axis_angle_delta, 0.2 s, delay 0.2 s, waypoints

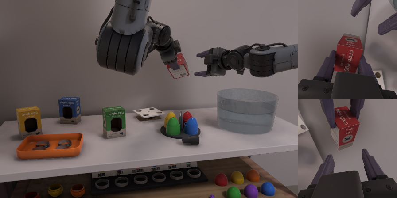R 474 -21 233, 93 29 -22, 29 -20 94, 64. L 510 72 248, 69 -51 -52, -60 0 -80, 50. Base. Camera -522 402 371, 95 -21 -25, -21 -98 0

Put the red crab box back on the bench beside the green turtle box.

right position: 0.0 0.1 0.0; rotation: -0.56 -0.53 -0.64 0.4
left position: 0.2 4.5 -1.1; rotation: -0.69 0.49 0.53 28.4; gripper: 4.7
base: 0.0 0.0 0.0
